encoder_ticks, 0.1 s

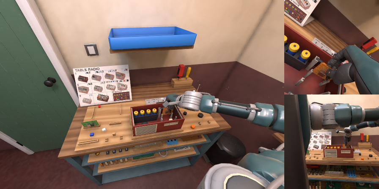R joints 83 103 -98 128 40 -50 66, 424 -413 150, 15 -4 -99, 93 -33 15, 0, tips 16 42 123, 24 52 125, 6 52 124, -10 43 56, -22 42 51. Torso joints 716. Base. Head -31 40. Camera 125 -49 627, 66 -39 -64, -51 -86 0
2990,3217,936,3509,2504,1480,2798,0,16,42,123,24,52,125,6,52,124,-10,43,56,-22,42,51,716,0,0,2048,1701,2501

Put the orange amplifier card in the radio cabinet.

2984,3213,923,3507,2483,1489,2815,0,22,80,98,18,29,112,4,32,111,-10,43,56,-22,42,51,716,0,0,2048,1701,2501
